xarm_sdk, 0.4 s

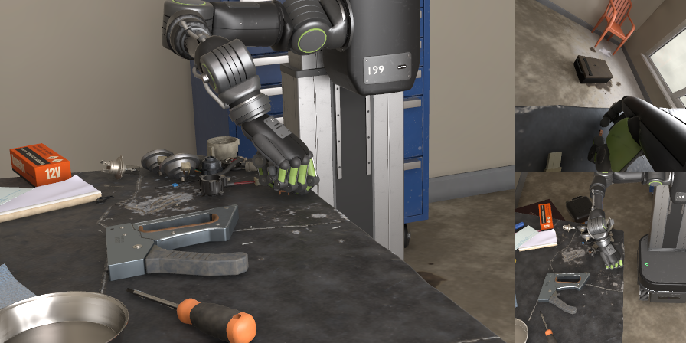R 462 -347 2, -11 -11 -99, 70 70 -16, 10, tips 19 33 97, 21 68 98, 7 50 70, -12 46 63, -26 44 58. Camera 1653 -757 429, -91 28 -30, 31 95 -5
arm.set_servo_cartesian([462.0, -347.4, 2.5, -170.8, -0.1, 135.1])
arm.set_gripper_position(97)
arm.move_thumb(18.6, 33.2, 97.4)
arm.move_index(20.8, 68.0, 97.6)
arm.move_middle(6.5, 49.7, 70.3)
arm.move_ring(-12.1, 45.9, 63.2)
arm.move_little(-26.0, 43.8, 57.8)

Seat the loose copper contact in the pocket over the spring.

arm.set_servo_cartesian([461.5, -347.7, 0.2, -169.9, 0.0, 134.8])
arm.set_gripper_position(96)
arm.move_thumb(18.6, 34.0, 97.5)
arm.move_index(20.7, 67.0, 97.6)
arm.move_middle(6.5, 49.8, 69.9)
arm.move_ring(-12.1, 46.0, 62.8)
arm.move_little(-25.9, 43.8, 57.7)
